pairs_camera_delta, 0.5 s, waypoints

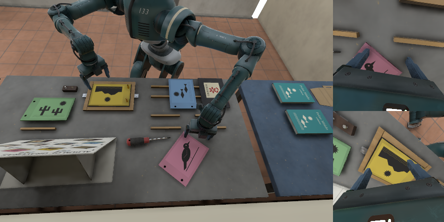R -340 -150 801, -8 51 85, 65 -62 43, 100. L 147 120 767, -8 53 85, 99 11 2, 102. Base. Camera 1583, 7 -52 -85

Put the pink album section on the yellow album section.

R: position x=+0 y=+1 z=+0 rotation rx=+0.1 ry=+0.0 rz=+0.0 | L: position x=-6 y=-4 z=+8 rotation rx=+1.1 ry=-3.0 rz=-6.7 grip=+1 | base forward=+0 left=+0 turn_left=+0.0
